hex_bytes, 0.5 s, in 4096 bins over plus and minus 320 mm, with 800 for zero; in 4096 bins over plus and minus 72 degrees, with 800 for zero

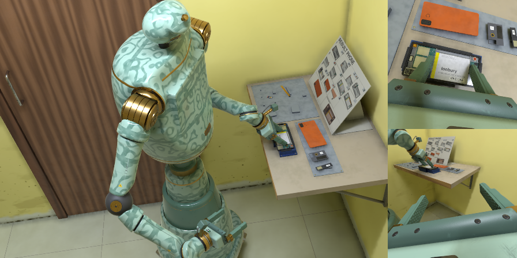R -49 1374 992, 76 7 65, 64 -24 -73, 110. L 187 1417 1434, 65 76 5, 9 0 -100, 76. Base. Camera 2285, -9 68 73, 99 14 0

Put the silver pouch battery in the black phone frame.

8008008008008008000007FF80180380080080045B800800800
